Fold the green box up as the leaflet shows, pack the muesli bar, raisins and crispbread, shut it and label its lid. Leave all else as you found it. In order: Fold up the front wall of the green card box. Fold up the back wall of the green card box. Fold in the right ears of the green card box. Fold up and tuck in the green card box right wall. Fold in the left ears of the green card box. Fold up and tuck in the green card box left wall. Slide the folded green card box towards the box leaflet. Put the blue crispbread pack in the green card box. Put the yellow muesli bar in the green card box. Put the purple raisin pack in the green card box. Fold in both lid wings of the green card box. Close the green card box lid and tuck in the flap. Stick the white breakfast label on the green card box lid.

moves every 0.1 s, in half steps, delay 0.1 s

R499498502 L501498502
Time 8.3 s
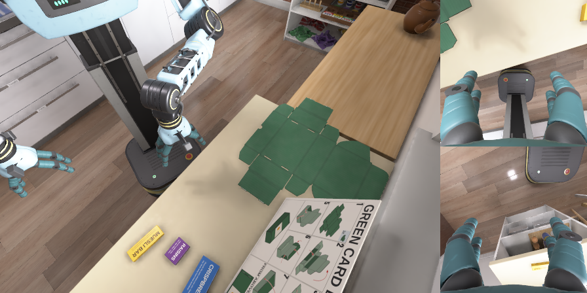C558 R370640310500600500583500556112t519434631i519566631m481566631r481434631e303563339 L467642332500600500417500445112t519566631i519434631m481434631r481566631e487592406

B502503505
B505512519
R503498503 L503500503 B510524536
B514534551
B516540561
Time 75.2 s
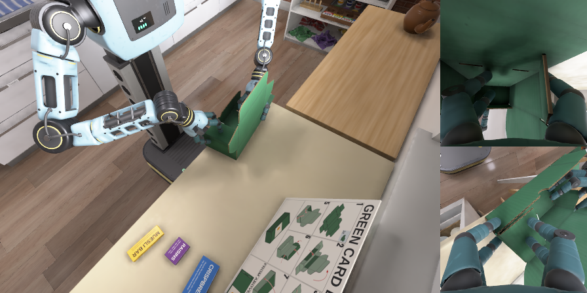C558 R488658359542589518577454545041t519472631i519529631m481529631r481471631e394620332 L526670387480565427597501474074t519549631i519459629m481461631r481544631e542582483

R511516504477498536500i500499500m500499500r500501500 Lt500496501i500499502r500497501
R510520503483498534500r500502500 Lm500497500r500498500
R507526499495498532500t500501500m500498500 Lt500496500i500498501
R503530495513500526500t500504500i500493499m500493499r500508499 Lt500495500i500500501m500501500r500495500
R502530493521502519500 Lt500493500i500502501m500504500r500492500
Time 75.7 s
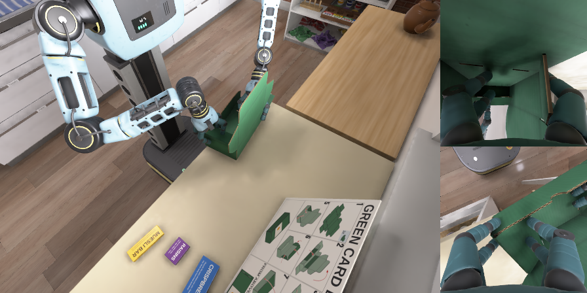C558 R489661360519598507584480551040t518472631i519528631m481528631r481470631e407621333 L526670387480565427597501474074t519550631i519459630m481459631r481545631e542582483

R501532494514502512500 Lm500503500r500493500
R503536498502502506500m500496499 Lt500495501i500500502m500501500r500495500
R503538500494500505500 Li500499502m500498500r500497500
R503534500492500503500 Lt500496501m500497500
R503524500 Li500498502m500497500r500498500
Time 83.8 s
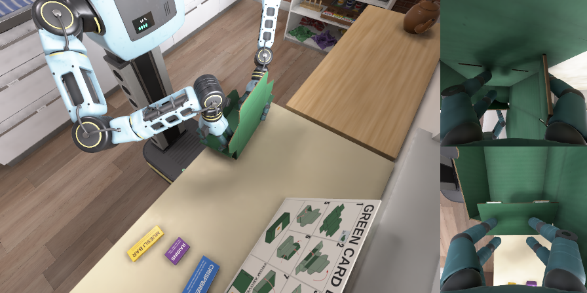C558 R492651347502600501586499449046t518468631i519530631m481530630r481471631e419611326 L527670387480565427597501474074t519548630i519457629m481462631r481543631e542582483

R473478495501474476500t500497500i500504500m500505501r500495500 Lt500497501m500496500r500499500
R471490492505468471500i500506500m500506500r500493500 Li500499502
R470496491505468471500t500495500i500507500m500506500r500493500 Lt500497501i500498502
R471500490505466471500t500497500 Lr500498500
R471500490505468471500t500497500i500504500m500504500r500496500 Li500499501r500497500
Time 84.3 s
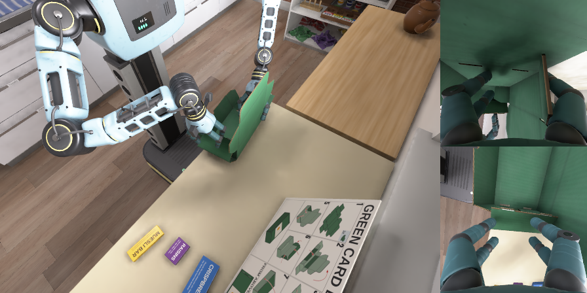C558 R486648345522597506593481470057t518463631i519536631m481536631r481464631e402608321 L526670387480565427596501474075t519549631i519458630m481458631r481545631e542582483

R471500490506468469500 Lt500495500i500501501m500502500r500495500
R471500490506468469500t500497500i500503500m500503500r500497500 Lt500494500m500504500r500494500
R473500488505468471500 Li500502502
R474500490505468471500t500497500i500503500m500503500r500497500 Li500501502m500501500r500496500
R473500491506468469500 Lt500496501i500500502m500499501r500497501
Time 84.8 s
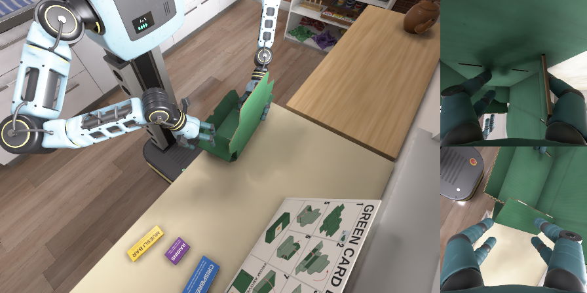C558 R481648343541589518591460492063t518460631i519539631m481539631r481460631e383600320 L526670387480565427596501474074t519549631i519458629m481461631r481544631e542582483

R473500491506466469500t500498500i500503500m500503500r500497500 Li500499502m500498501
R474500490506466469500 Lt500497501m500497501r500498501
R477502490505468471500t500498500i500503500m500503500r500498500 Lm500498500
R478502492504468469500r500498500 Lt500494500i500502502m500502500r500494500
R482504494504468469500t500498500m500502500r500498500 Lt500490500i500507502m500509499r500488500
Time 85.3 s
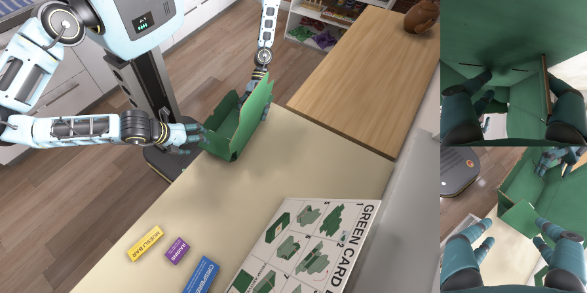C558 R475647342554577534578439512069t518458631i519543631m481543631r481458631e371589320 L526670387480565427596501474075t519549631i519458630m481459632r481545631e542582483

R486504496505468468500 Lt500488500i500511501m500512499r500484499
R489506499506468469500t500498500i500502500m500502500r500498500 Lt500490500i500508501m500507499r500488499
R490506500506468469500 Lt500493501i500505502m500500499r500493500
R491506502504468469500t500498500i500502500m500502500r500498500 Lt500495500i500503501m500495500r500496500
R492506503504466469500 Lt500496500i500502501m500493500r500498500
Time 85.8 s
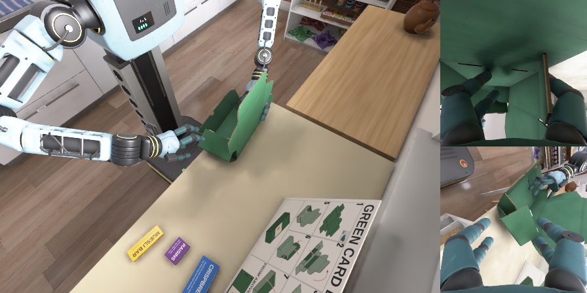C558 R473648341560561551557422526073t518455631i519545631m481544631r481456631e368589322 L527670387480565427597501474074t519548631i519458630m481466631r481542631e542582483

R494508502504466469500t500498500i500502500m500502500r500498500 Lt500496500i500500501r500499500
R494508502505466468500 Lt500497501i500499502m500495501
R494508502505468468500t500498500i500502500m500502500r500498500 Lr500499501
R494508505505468471500 Li500498502m500497500r500499500
R495510504505468471500i500502500m500502500r500498500
